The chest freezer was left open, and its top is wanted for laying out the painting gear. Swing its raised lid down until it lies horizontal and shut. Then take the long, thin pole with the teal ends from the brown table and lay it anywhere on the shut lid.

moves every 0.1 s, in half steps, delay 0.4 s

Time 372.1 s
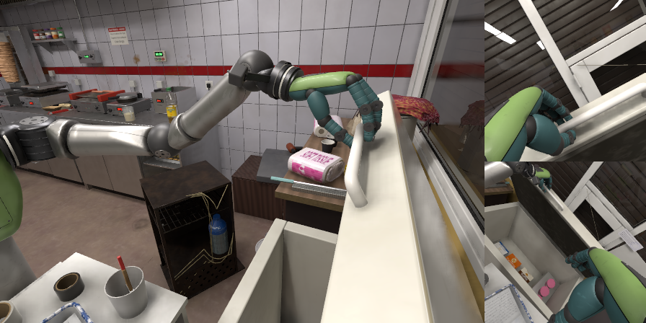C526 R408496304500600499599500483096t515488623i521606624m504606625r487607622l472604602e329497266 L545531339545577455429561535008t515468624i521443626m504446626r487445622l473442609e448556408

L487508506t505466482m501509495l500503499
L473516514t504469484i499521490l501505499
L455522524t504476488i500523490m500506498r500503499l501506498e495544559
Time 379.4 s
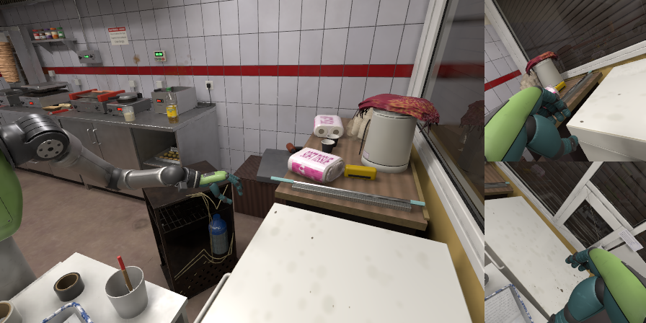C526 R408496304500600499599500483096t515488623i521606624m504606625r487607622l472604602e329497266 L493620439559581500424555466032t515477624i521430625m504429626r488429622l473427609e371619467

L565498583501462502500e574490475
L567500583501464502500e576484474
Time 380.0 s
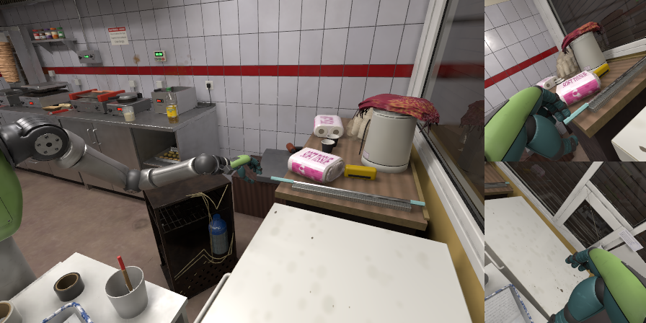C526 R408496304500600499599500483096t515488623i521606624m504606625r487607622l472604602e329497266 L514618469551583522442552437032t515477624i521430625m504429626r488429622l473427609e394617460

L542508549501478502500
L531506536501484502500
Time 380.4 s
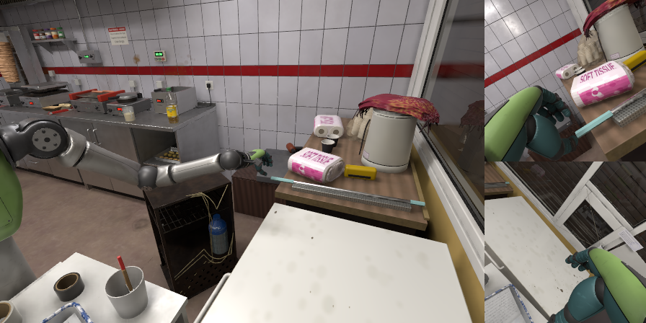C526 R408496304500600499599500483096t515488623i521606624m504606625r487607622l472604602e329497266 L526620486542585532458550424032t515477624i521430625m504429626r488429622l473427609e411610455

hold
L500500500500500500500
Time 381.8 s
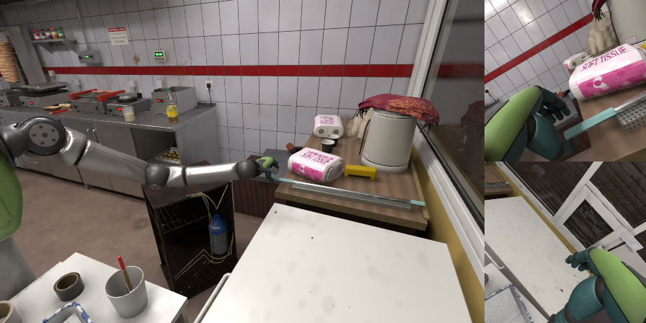C526 R408496304500600499599500483096t515488623i521606624m504606625r487607622l472604602e329497266 L533635492538585537466550420038t515480624i521427625m504427626r488426622l473424609e420606447

hold
hold
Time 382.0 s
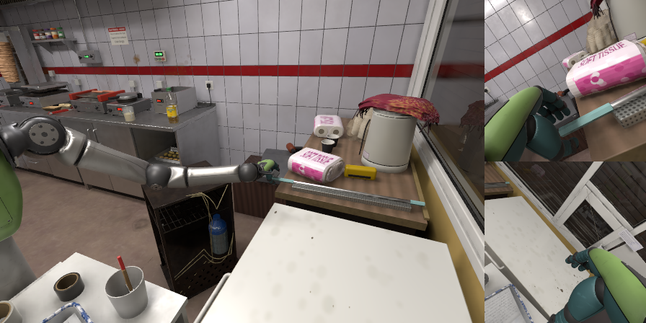C526 R408496304500600499599500483096t515488623i521606624m504606625r487607622l472604602e329497266 L534638493538585537466550420038t515480624i521427625m504426626r488426622l473424609e421605446

Lt500494500i500505500m500506500r500505500l500505500
hold
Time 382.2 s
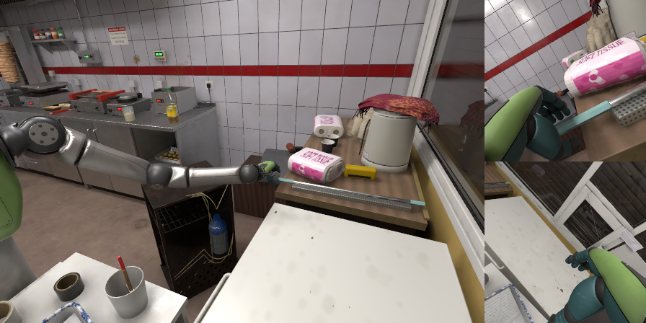C526 R408496304500600499599500483096t515488623i521606624m504606625r487607622l472604602e329497266 L534639493538585537466550420038t515480624i521427625m504426626r488426622l473424609e422605446

Lt500494500i500505500m500506500r500505500
Lt500495500i500505500m500506500r500505500l500505500
Lt500496500i500505500m500506500r500505500l500505500
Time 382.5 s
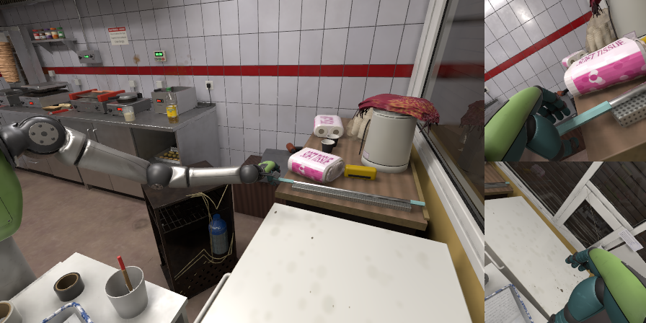C526 R408496304500600499599500483096t515488623i521606624m504606625r487607622l472604602e329497266 L534639493538585537466550420036t515479625i521428625m504427626r488427622l473425609e422605446

Lt500496500i500505500m500506500r500505500l500505500
Lt500496500i500505500m500506500r500505500l500505500
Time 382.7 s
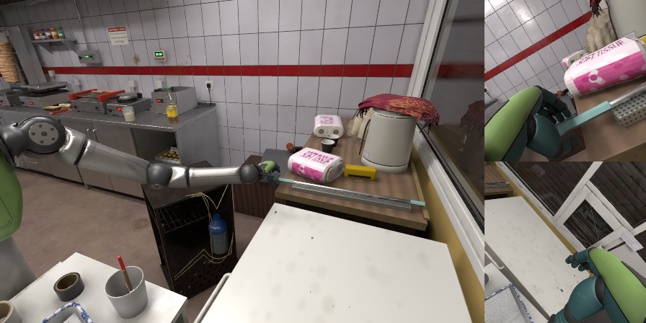C526 R408496304500600499599500483096t515488623i521606624m504606625r487607622l472604602e329497266 L534639493538585537466550420027t515474624i521432625m504432626r488431622l473429609e422605446

Lt500496500i500505500m500506500r500505500l500505500
Lt500495500i500505500m500500499r500505500l500505500
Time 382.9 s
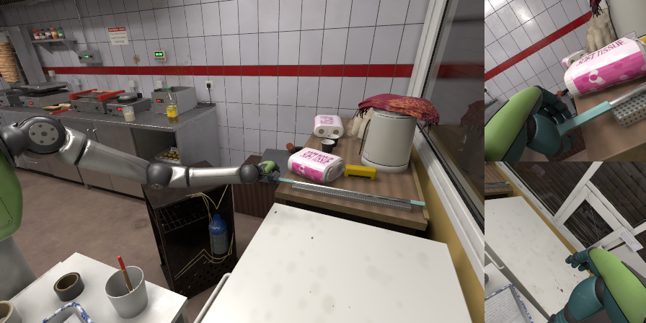C526 R408496304500600499599500483096t515488623i521606624m504606625r487607622l472604602e329497266 L534639493538585537466550420021t515472625i521435625m504436626r488434622l473432609e422605446

Lt500500499i500505500r500505500l500505500
Lt500498499i500501500m500502499r500506500l500506500
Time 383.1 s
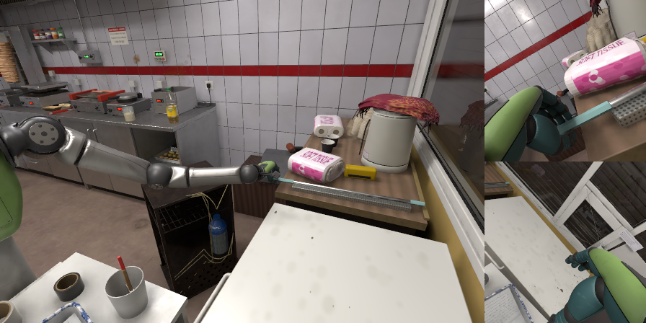C526 R408496304500600499599500483096t515488623i521606624m504606625r487607622l472604602e329497266 L534639493538585537466550420016t515469625i521438625m504439626r488437622l473435609e422605446

Lt500493498i500503498m500505499r500506500l500506500
Lt501487497i499505498m500506499r500503499
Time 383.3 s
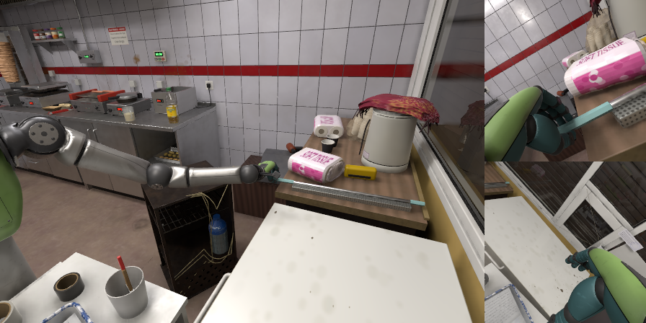C526 R408496304500600499599500483096t515488623i521606624m504606625r487607622l472604602e329497266 L534639493538585537466550420013t515468625i521440626m504441626r488440622l473438609e422605446

hold
Lr500503499
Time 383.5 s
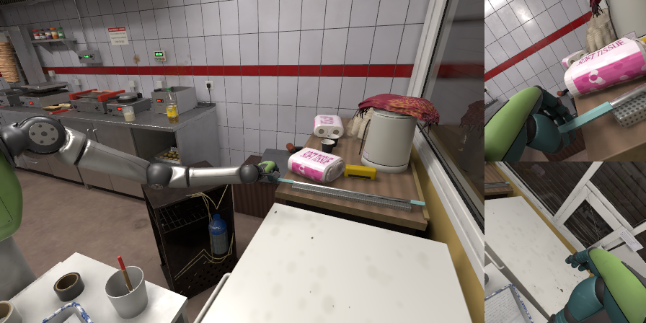C526 R408496304500600499599500483096t515488623i521606624m504606625r487607622l472604602e329497266 L534639493538585537466550420013t515469624i521441626m504440625r488443622l473441609e422605446

Lt501487496i500506498r500502499
Lt501486496m501505498
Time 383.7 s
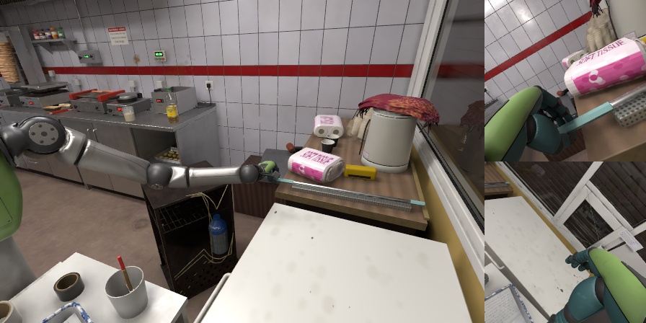C526 R408496304500600499599500483096t515488623i521606624m504606625r487607622l472604602e329497266 L534639493538585537466550420011t515468624i521442625m504442625r487444622l473445609e422605446

Lt501485495i500507497r501503499
hold
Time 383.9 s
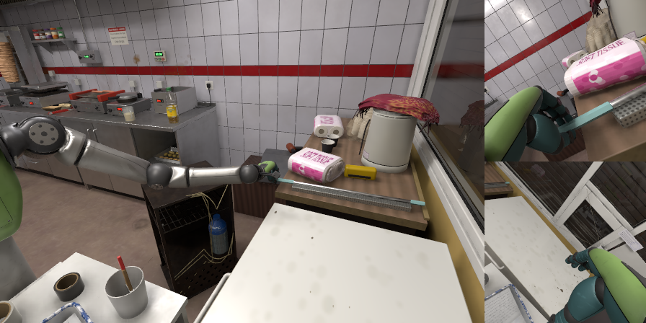C526 R408496304500600499599500483096t515488623i521606624m504606625r487607622l472604602e329497266 L534639493538585537466550420011t515467624i521442625m504442626r487444622l473445609e422605446

L493500505m500506498
L480500509
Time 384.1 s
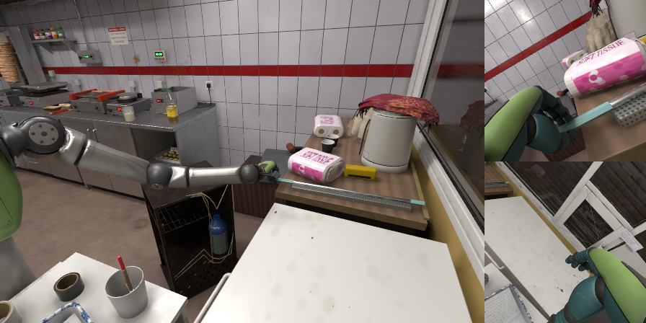C526 R408496304500600499599500483096t515488623i521606624m504606625r487607622l472604602e329497266 L534639493538585537466550420010t515467624i521442625m504442626r487444622l473445609e422605446

L467502516
L458502519
L453502523
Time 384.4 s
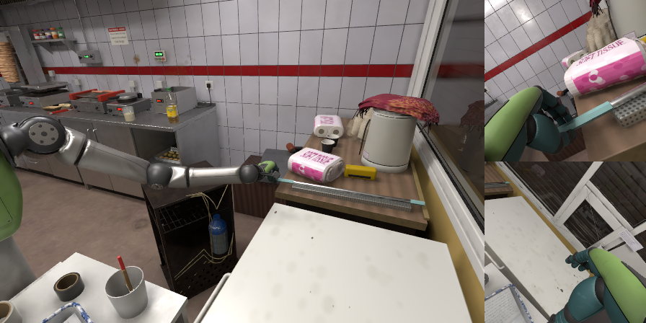C526 R408496304500600499599500483096t515488623i521606624m504606625r487607622l472604602e329497266 L534639493538585537466550420010t515467624i521442625m504442626r487444622l473445609e421605447

L451504523
L458504521e458512531
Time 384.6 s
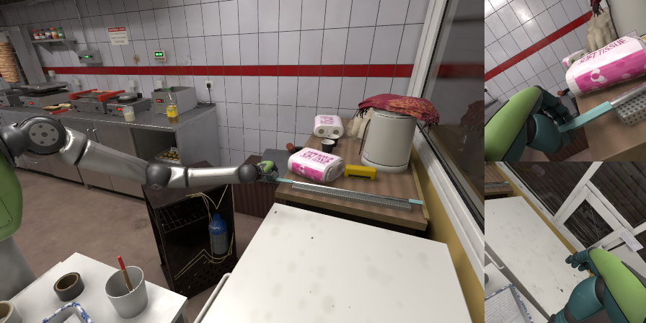C526 R408496304500600499599500483096t515488623i521606624m504606625r487607622l472604602e329497266 L531639494538585537466550420010t516467624i521442625m504442626r487445622l473445609e417607449

L468504517t499486496
L481502511
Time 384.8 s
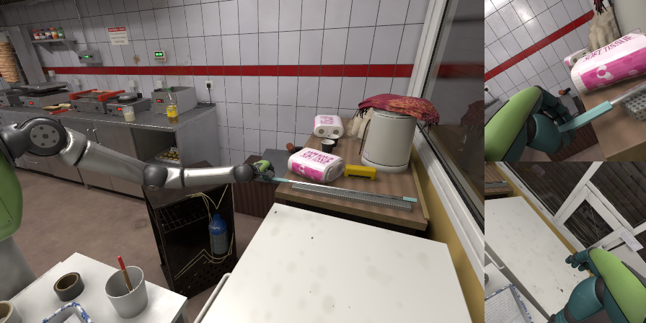C526 R408496304500600499599500483096t515488623i521606624m504606625r487607622l472604602e329497266 L526639497538585537466550421010t516466624i521441625m504442626r488445622l473445609e412610453

L491504503
hold
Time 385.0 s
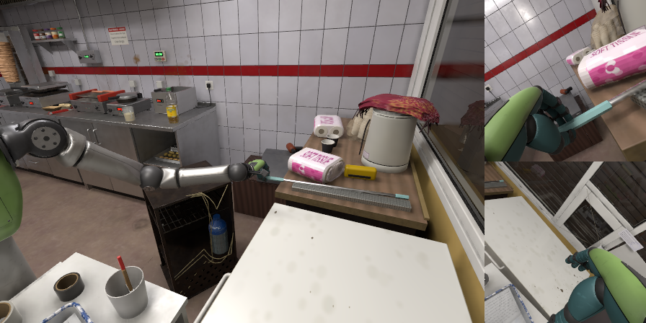C526 R408496304500600499599500483096t515488623i521606624m504606625r487607622l472604602e329497266 L521639499538585537466550421010t516466624i521441625m504442626r488445622l473445609e407612456

hold
hold
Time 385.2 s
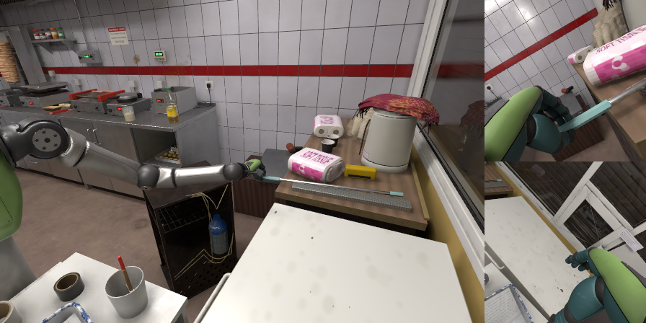C526 R408496304500600499599500483096t515488623i521606624m504606625r487607622l472604602e329497266 L518639501539585537466550421010t516466624i521441625m504442626r488445622l473445609e404613458

L501498502501502502500
L501498502503506503500
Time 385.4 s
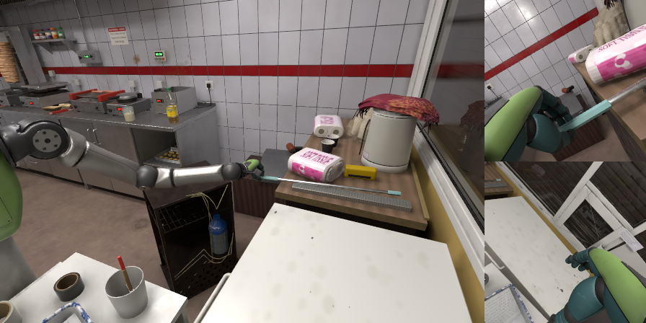C526 R408496304500600499599500483096t515488623i521606624m504606625r487607622l472604602e329497266 L518640501539585537466550421010t516466625i521441625m504442626r488445622l473445609e404613458

L500498500503506503500
L500498500503506501500
L500498500
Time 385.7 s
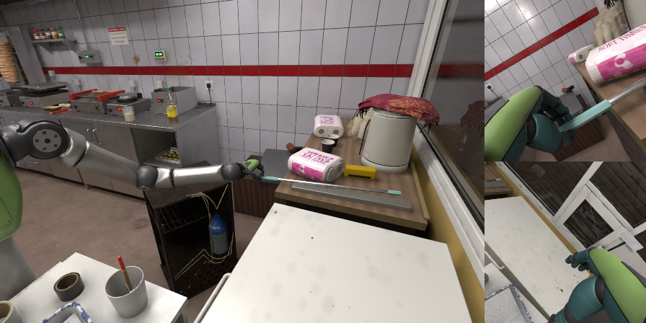C526 R408496304500600499599500483096t515488623i521606624m504606625r487607622l472604602e329497266 L518639501538585537465550421010t516466625i521441625m504442626r488445622l473445609e404612458

Lt498487495m500506497
hold
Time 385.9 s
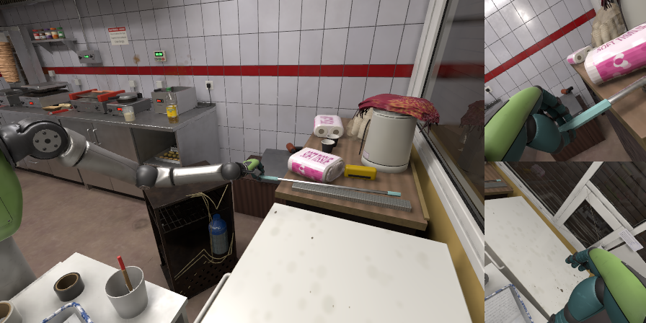C526 R408496304500600499599500483096t515488623i521606624m504606625r487607622l472604602e329497266 L518639501538585537463551422010t516466625i521441625m504442626r488445622l473445609e404612459

hold
L500504500
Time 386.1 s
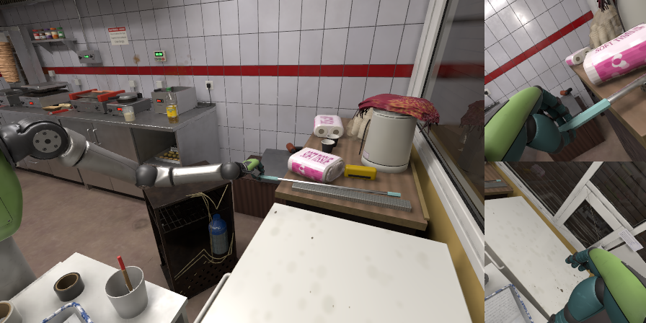C526 R408496304500600499599500483096t515488623i521606624m504606625r487607622l472604602e329497266 L518639501539584537461551423010t516466625i521441625m504442626r488446622l473445609e403612460

L501506502
L501504504
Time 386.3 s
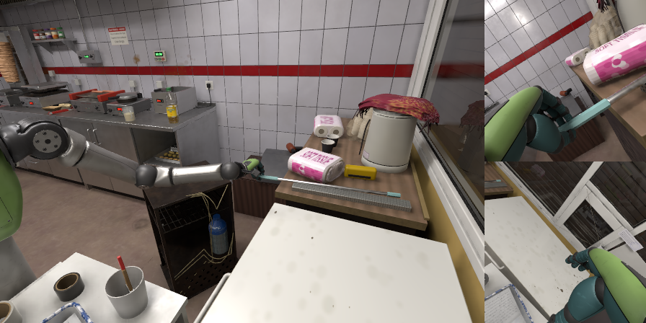C526 R408496304500600499599500483096t515488623i521606624m504606625r487607622l472604602e329497266 L518639501539584537461551423010t516466624i521441625m504443625r488446622l473445609e403612460

L505502507
L505500509
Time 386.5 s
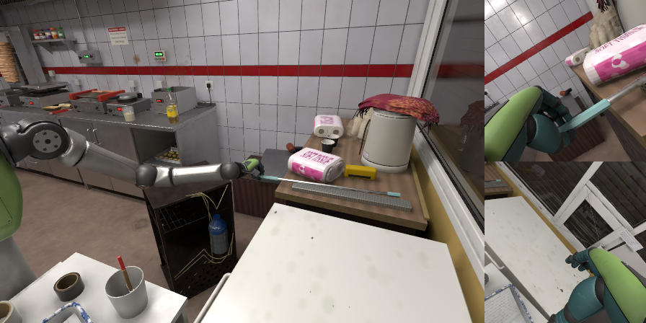C526 R408496304500600499599500483096t515488623i521606624m504606625r487607622l472604602e329497266 L518639501539584537461551423010t516467624i521441625m504443625r488446622l473445609e403612459

L503500509t497486496
L502498506
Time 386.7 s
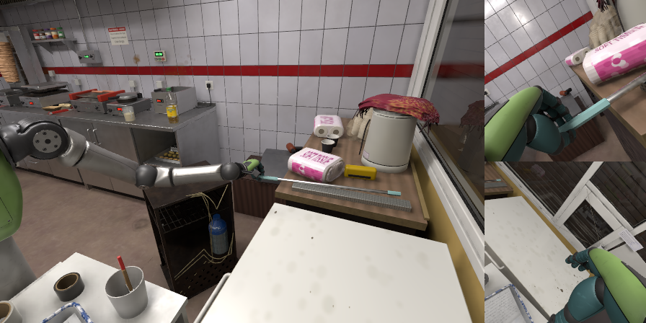C526 R408496304500600499599500483096t515488623i521606624m504606625r487607622l472604602e329497266 L518640501539584537461551423010t516467624i521441625m504443625r488446622l473445609e403612459

L501496502
L500496500
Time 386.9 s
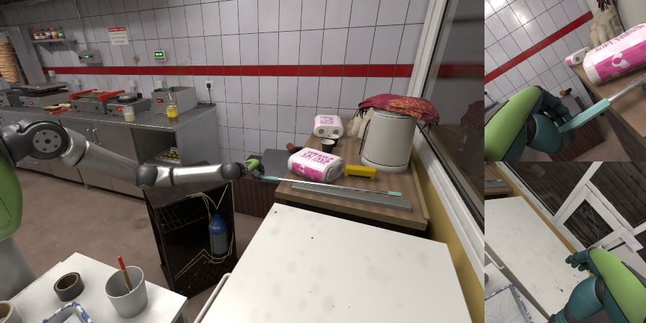C526 R408496304500600499599500483096t515488623i521606624m504606625r487607622l472604602e329497266 L518640502539585537461551423010t516467624i521441625m504443625r488446622l473445609e404612460

hold
hold
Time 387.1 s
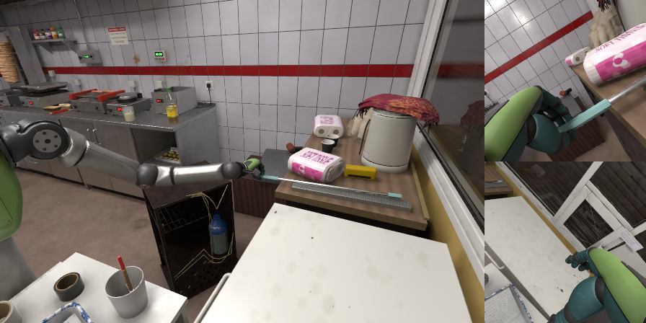C526 R408496304500600499599500483096t515488623i521606624m504606625r487607622l472604602e329497266 L519639503539584537461551423010t515467624i521442625m504443625r488445622l473445609e404611460

Lt498490497i500505499m501504498
Lt499496499i500502499m500501499r500501500
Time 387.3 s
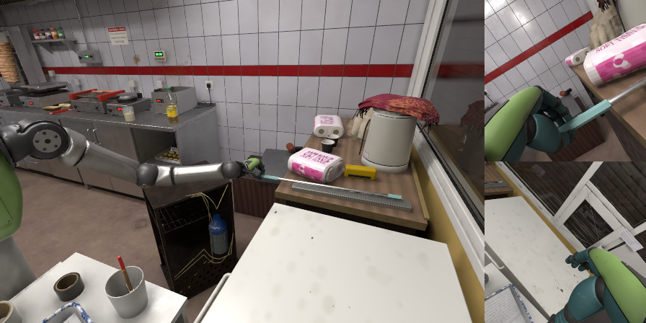C526 R408496304500600499599500483096t515488623i521606624m504606625r487607622l472604602e329497266 L519639503539584537461551423010t515467624i521442625m504443625r488445622l473445609e404611460

Lt500501500i500499500m500499500r500499500l500499500
Lt500501500i500499500r500498500l500498500
Lt500502500i500498500m500498500r500498500l500497500
Lt500502500i500497500m500498500r500497500l500497500
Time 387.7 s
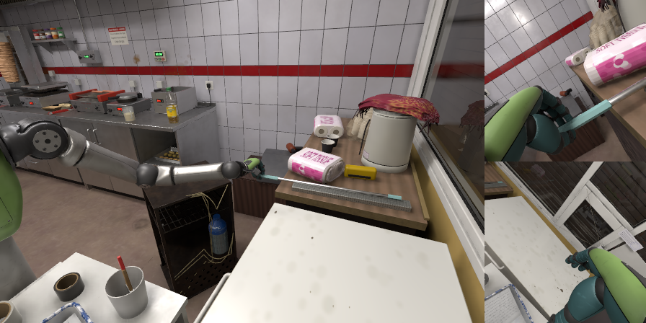C526 R408496304500600499599500483096t515488623i521606624m504606625r487607622l472604602e329497266 L518639503539584537461551423011t515467625i521441625m504442625r488445622l473445609e404611460

Lt500505500i500494500m500493500r500493500l500493500
Lt500509500i500490500m500489500r500490499l500485500
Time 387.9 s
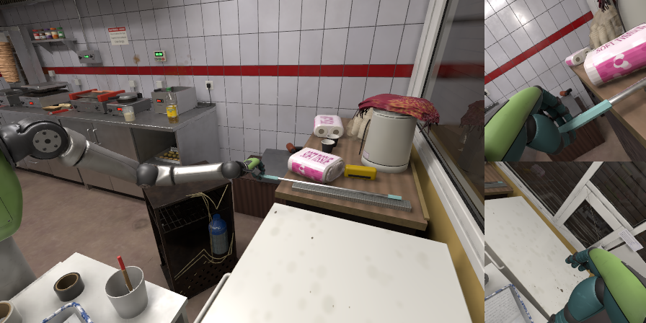C526 R408496304500600499599500483096t515488623i521606624m504606625r487607622l472604602e329497266 L518639503539584537461551423013t515469625i521440625m504441625r487444622l473444609e404611460

Lt500507500m500490500
Lr500491500
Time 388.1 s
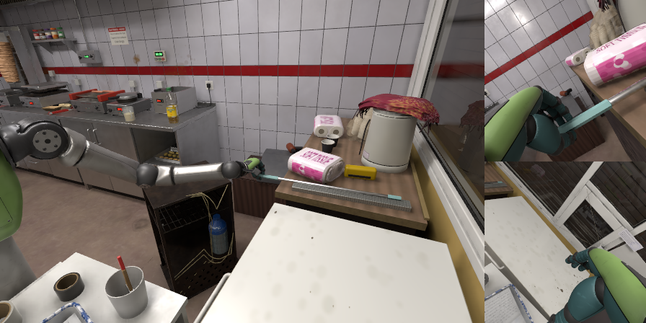C526 R408496304500600499599500483096t515488623i521606624m504606625r487607622l472604602e329497266 L518639503539584537461551423015t515470625i521439625m504440625r487443622l473442609e404611460

Ll500496500
hold
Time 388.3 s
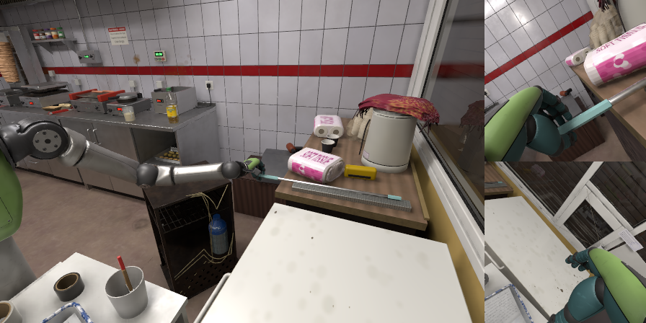C526 R408496304500600499599500483096t515488623i521606624m504606625r487607622l472604602e329497266 L518639503539584537461551423024t515473625i521434625m504435625r487437622l473436610e404611460

L499498498
L494488496
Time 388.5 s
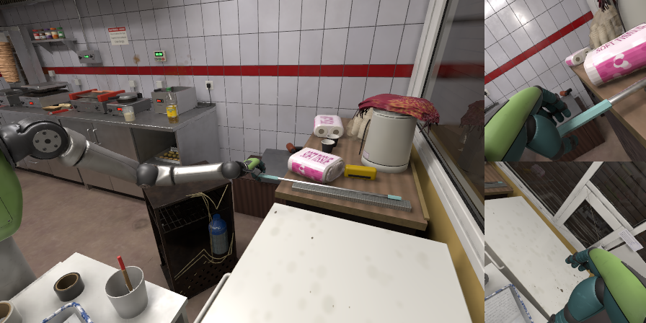C526 R408496304500600499599500483096t515488623i521606624m504606625r487607622l472604602e329497266 L518639503539584537461551423033t515477625i521429625m504429625r487432621l473428609e404611460

L490476491
L487468486
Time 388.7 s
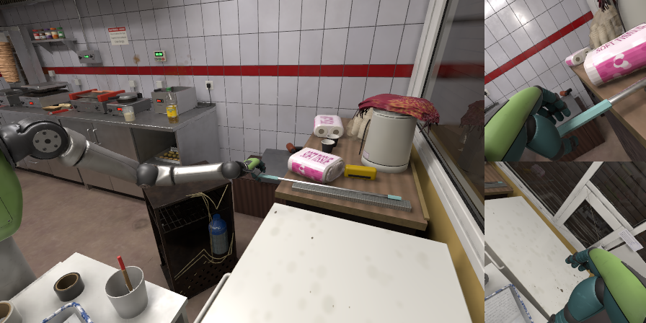C526 R408496304500600499599500483096t515488623i521606624m504606625r487607622l472604602e329497266 L518639503539584537461551423034t515478625i521429625m504429625r487429622l473427610e404611460

L488464483
L504466486496508501500
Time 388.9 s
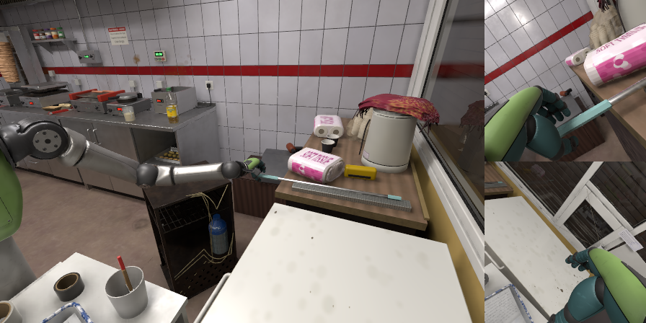C526 R408496304500600499599500483096t515488623i521606624m504606625r487607622l472604602e329497266 L518638503539584537461551423034t515478625i521429625m504429625r487429622l473427610e403612460

L522474490492516501500
L532484495489520499500
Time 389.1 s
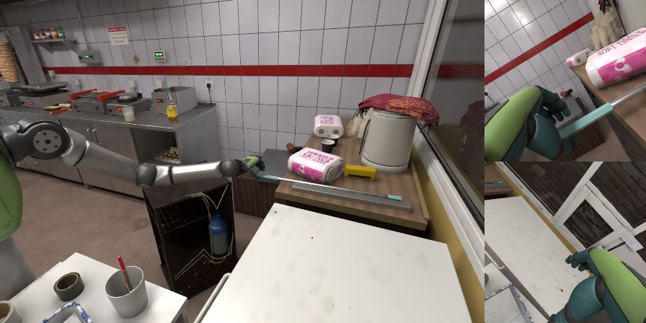C526 R408496304500600499599500483096t515488623i521606624m504606625r487607622l472604602e329497266 L517634501539584537461551423034t515478625i521429625m504429625r487429622l473427610e402612461

L537490496487522498500
L537492498489520498500
